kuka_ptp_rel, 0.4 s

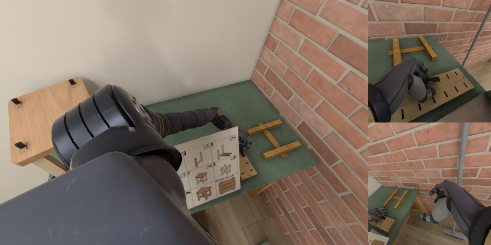R joints -6 48 -2 125 55 -47 57, 476 -212 295, 16 74 -65, 98 -22 0, 37, tips 15 11 124, 15 82 126, 6 44 74, -10 41 66, -21 39 60. L joints 18 31 -24 55 100 -53 -37, 513 237 21, -20 -64 -75, -95 30 0, 4, tips 17 -32 107, 18 -59 108, 6 -43 75, -10 -40 66, -21 -39 60. Torso joints 800. Base. Head 58 54. Camera 88 62 762, 31 50 -81, 85 -52 0

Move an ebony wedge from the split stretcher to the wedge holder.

R: GRIP(36.9)
L: PTP_REL {A1 0.01, A2 -0.01, A3 0.01, A4 -0.05, A5 0.02, A6 -0.01, A7 -0.06}
L: GRIP(0.0)
L: SET_thumb({thumb_x -0.1, thumb_y -2.6, thumb_z -1.4})
L: SET_index({index_x -0.2, index_y 2.1, index_z -1.0})
L: SET_middle({middle_x 1.0, middle_y 0.0, middle_z -4.8})
L: SET_ring({ring_x 0.1, ring_y 0.0, ring_z -4.0})
L: SET_little({little_x -0.1, little_y -0.1, little_z -2.4})
